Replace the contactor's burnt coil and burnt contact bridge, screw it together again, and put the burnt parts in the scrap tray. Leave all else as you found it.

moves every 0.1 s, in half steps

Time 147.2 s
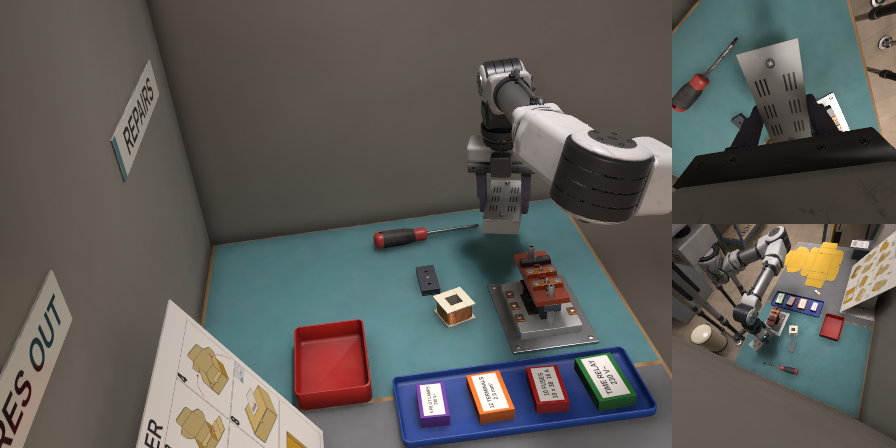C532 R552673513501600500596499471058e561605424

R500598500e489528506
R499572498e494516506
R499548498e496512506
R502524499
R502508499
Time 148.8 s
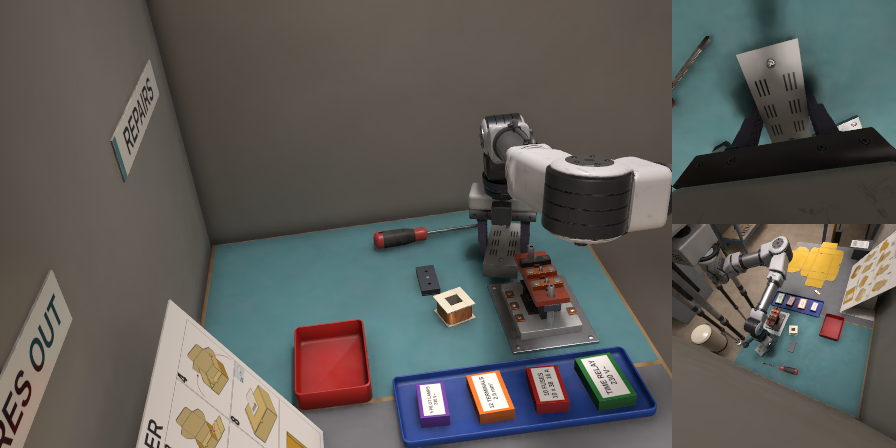C532 R552692513500600500596500471058e558612426

hold
hold
hold
hold
hold
R500500500500500500516
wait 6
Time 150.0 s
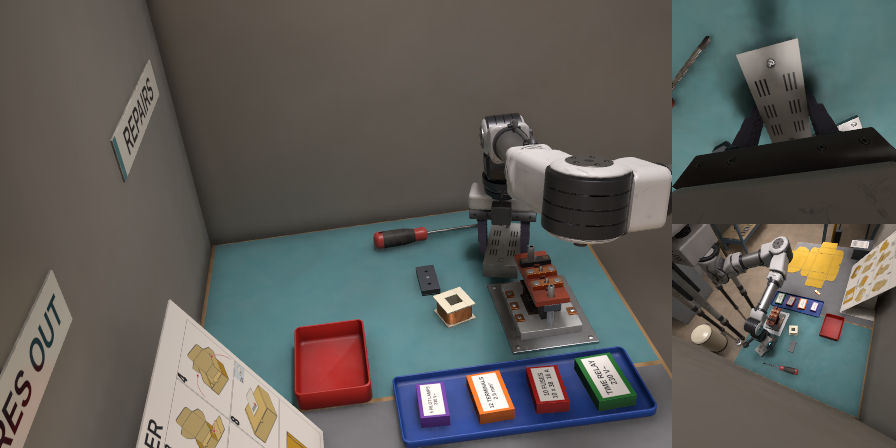C532 R552692513500600500596500471061e558612426

hold
hold
hold
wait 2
R502476499
R502450499500500500490
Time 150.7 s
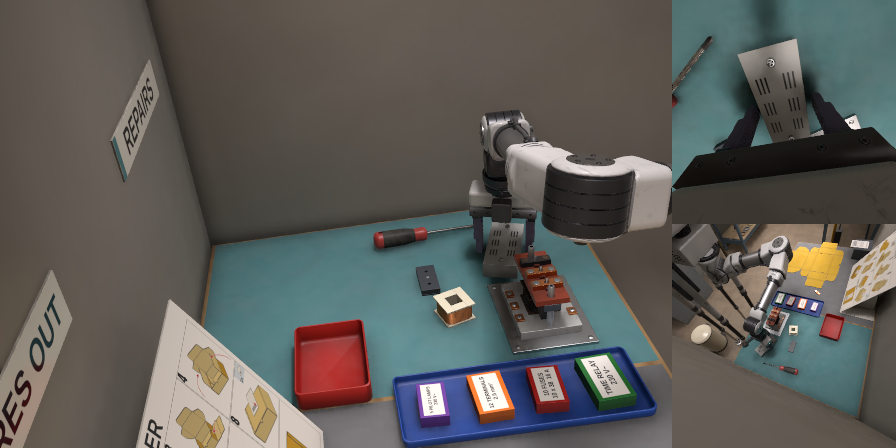C532 R552689513500600500596500471074e559612426

R500426500
R499414498e516456491
R502400487500496500500e524446484
R505396469500492500500e534446468
R510422434500484500500e549462436
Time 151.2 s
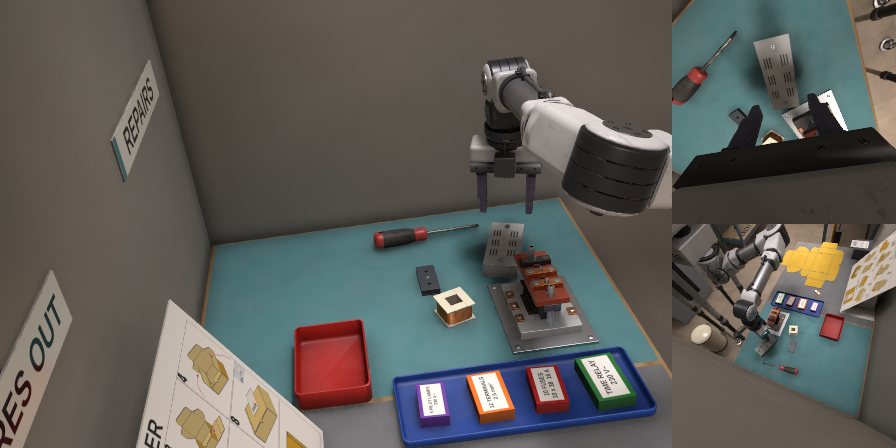C532 R553666509499600500597501475064e564600421

R517460402499476498500e563480410
R519494383499470498500e576494396
R518508381499470498500e581502398
R516514394500474500500e577506414
R513512412498478501500
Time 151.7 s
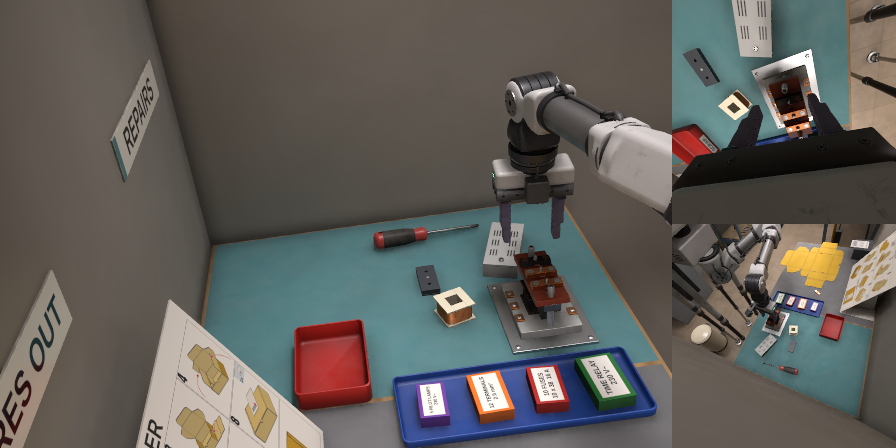C532 R557665481500600501600500498064e583599397

R511510436498484501500
R509506455499488498500
R503504478
R501502491
hold
hold
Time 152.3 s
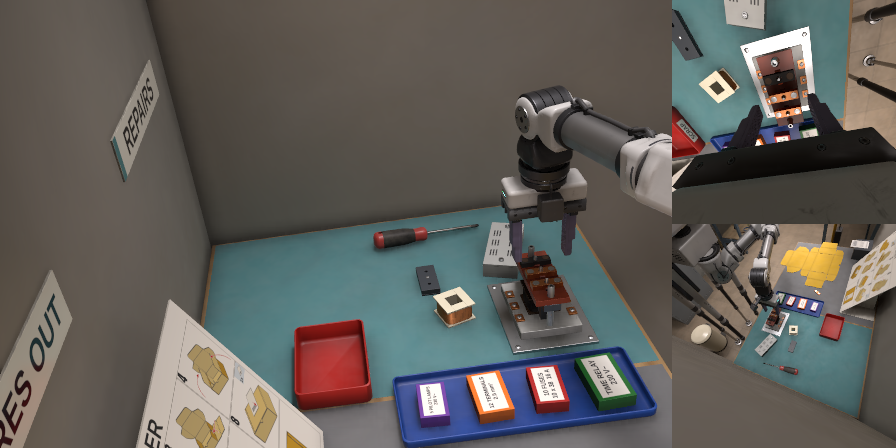C532 R559666473500600500600500505064e591600389

R500518500
R500536500
R498542501
R498538501
R500534500
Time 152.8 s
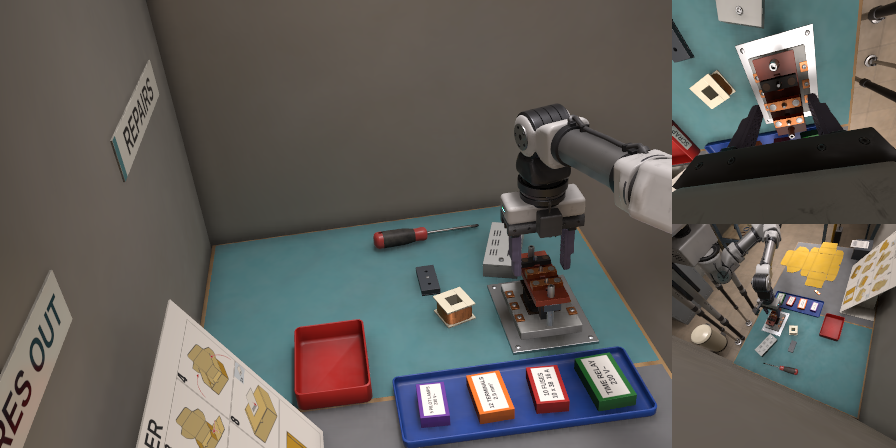C532 R559673473501600500600499505064e590603389

R500528500
R500516500
hold
hold
R502500499500500500479
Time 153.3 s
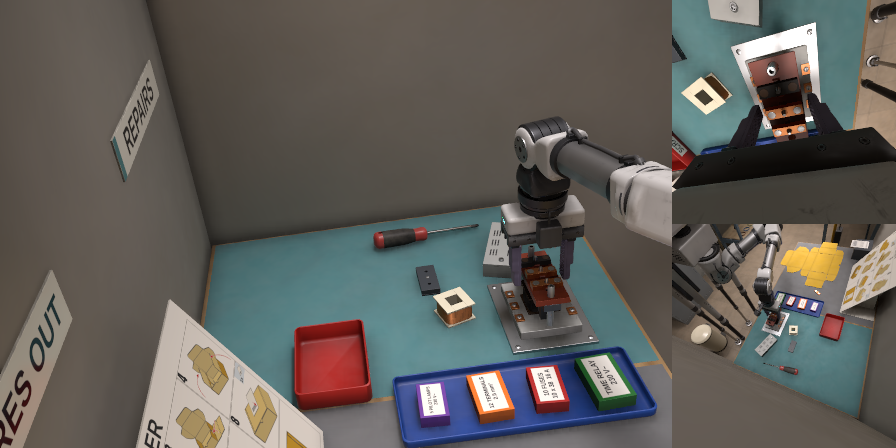C532 R559677473500600500600500505064e589605389

hold
hold
hold
hold
hold
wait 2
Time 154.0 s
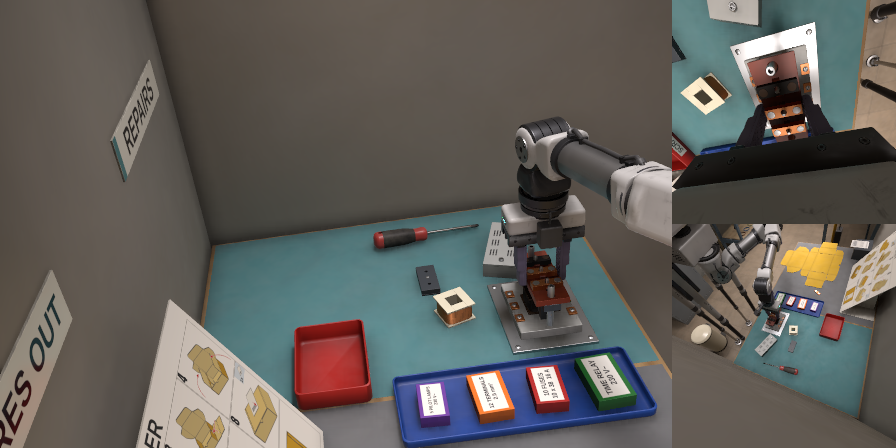C532 R559677473500600500600500505049e589605389

R498476501e507482502
R498450501
R496426499
R487424500
R447460498
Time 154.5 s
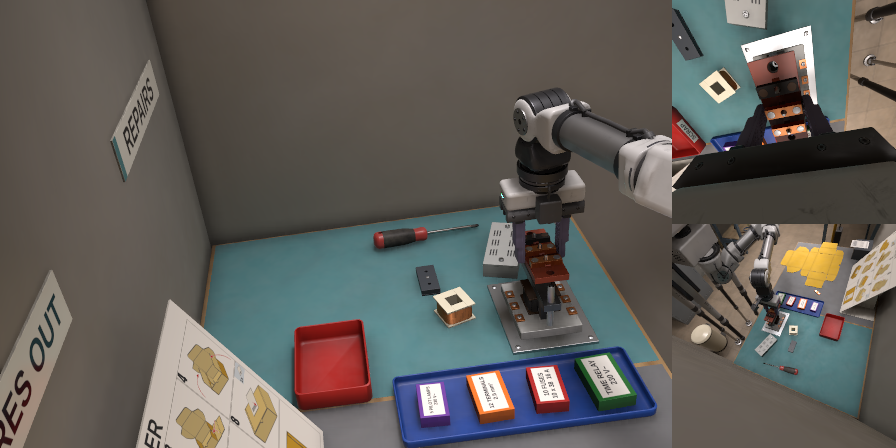C532 R558665473500600500600500505049e591600390

R406504497
R382536494e450526529
R378546493e449528531
R378548493e448534534
R378548493e447538538
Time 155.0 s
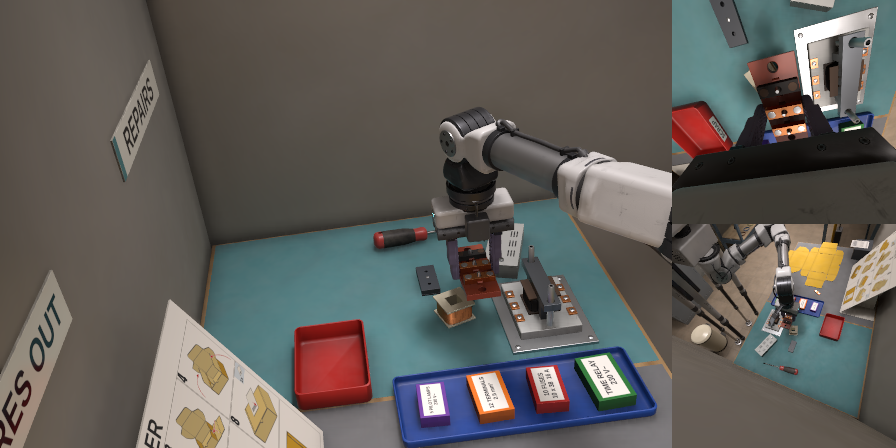C532 R530671472501600500600499505049e580606397

R378550493e445540545
R385550495e451542543
R410556495499500503500e458542539
R438562497e469540529
R468556498e483534514
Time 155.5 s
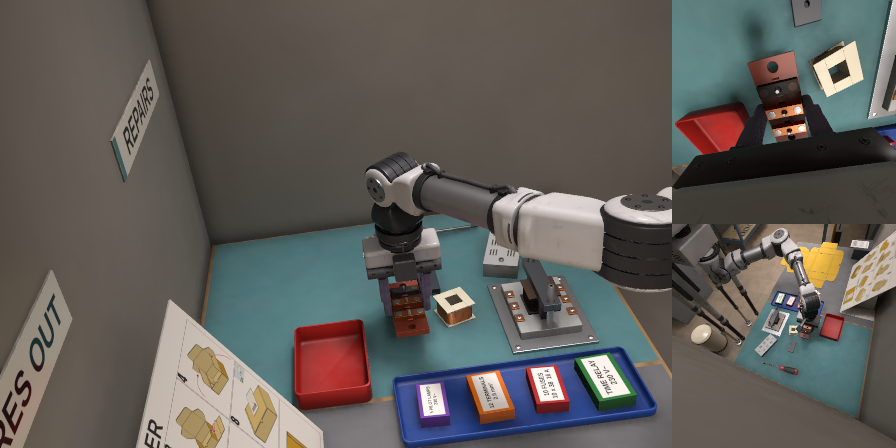C532 R505685471501600500600499506049e568616407

R487544500e493524504
R500526500e498510501
hold
hold
hold
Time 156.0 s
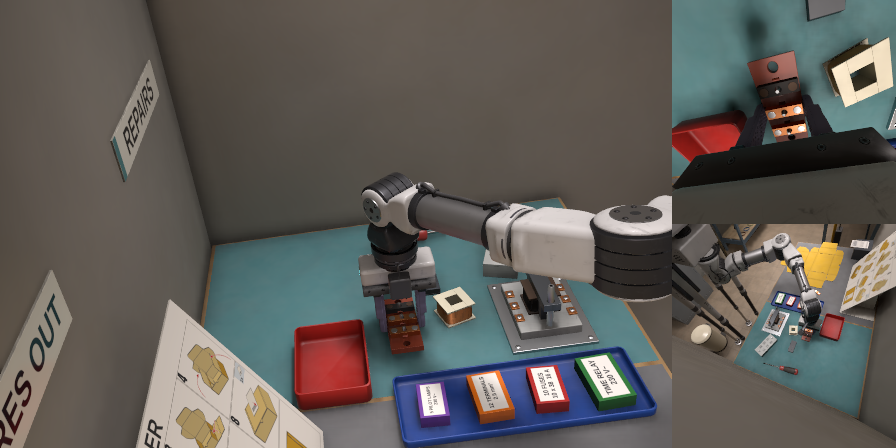C532 R504692471500600500600500505049e567619408

R500500500
R500504500
R500508500
R500510500
R500510500
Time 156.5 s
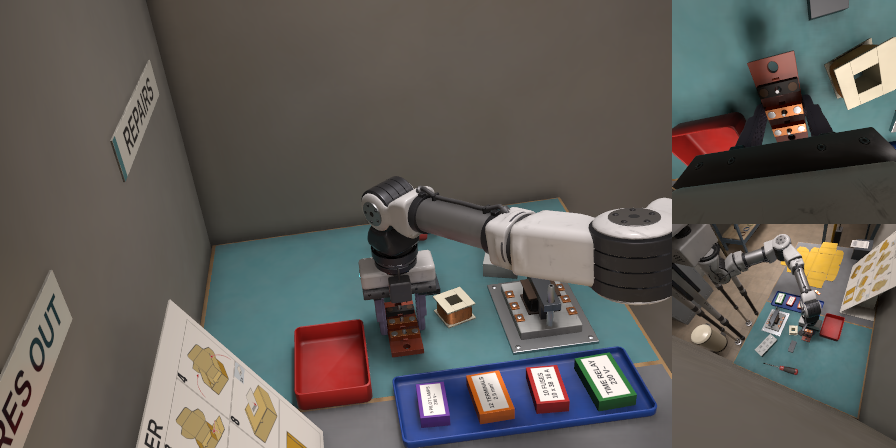C532 R504693471500600500600500505049e567620408

R500508500
R500508500
R500508500
R500498500
hold
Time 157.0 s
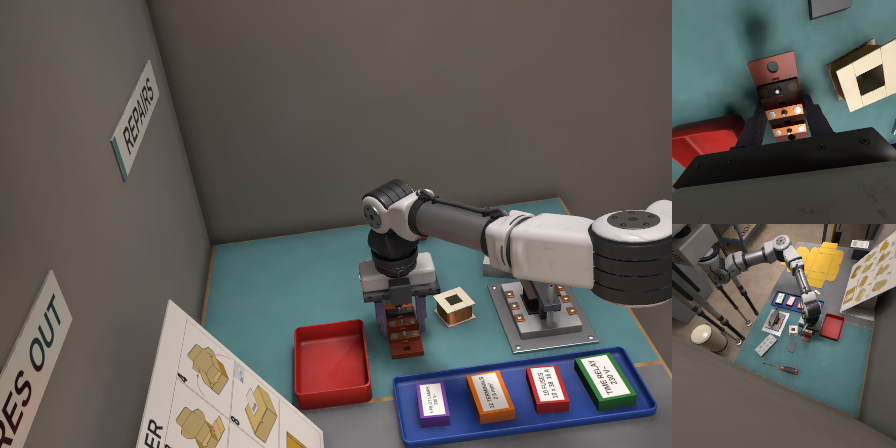C532 R504694471500600500600500505049e567621408

hold
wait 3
R500500500500500500515
hold
hold
hold
